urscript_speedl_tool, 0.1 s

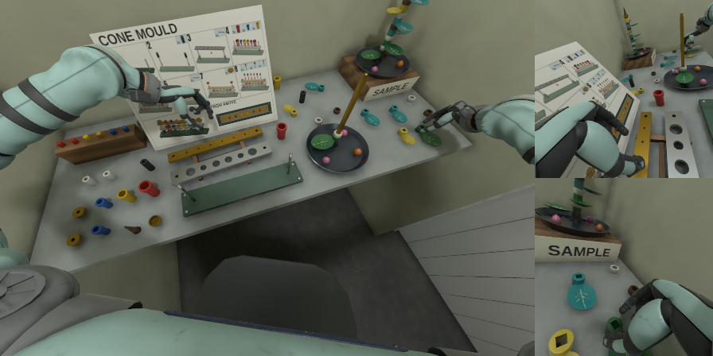R 494 441 413, -35 91 24, 58 1 82, 20, tips 13 17 105, 13 62 105, 5 37 62. L -174 338 346, 36 91 -22, -52 0 -85, 21, tips 13 -16 105, 13 -62 105, 5 -37 62. Base. Camera 467, -2 89 46, 100 3 0

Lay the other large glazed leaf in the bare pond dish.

speedl(in_tool([-0.008, 0.001, 0.024, 0.00, 0.00, 0.00]), a=5) # right
rq_move(193) # right
set_thumb([0.000, 0.000, 0.000]) # right
set_index([0.000, 0.000, 0.000]) # right
set_middle([0.000, 0.000, 0.000]) # right
speedl(in_tool([0.000, 0.000, 0.000, 0.00, 0.00, 0.00]), a=5) # left
rq_move(190) # left
set_thumb([0.000, 0.000, 0.000]) # left
set_index([0.000, 0.000, 0.000]) # left
set_middle([0.000, 0.000, 0.000]) # left
set_base([0.000, 0.000, 0.00])
